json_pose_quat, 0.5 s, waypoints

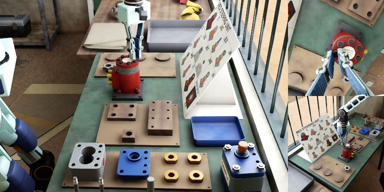R 515 57 968, -1 1 -100, -90 -44 1, 12. Base. Camera 314 -1095 1527, 16 83 -53, 98 -21 -2
{"arm": {"position": [0.515, 0.057, 0.968], "rotation": [0.001, -0.848, 0.531, 0.006], "gripper": 0.012}, "base": [0.000, 0.000, 0.000]}

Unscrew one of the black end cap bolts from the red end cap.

{"arm": {"position": [0.516, 0.057, 0.974], "rotation": [0.001, -0.846, 0.533, 0.005], "gripper": 0.007}}
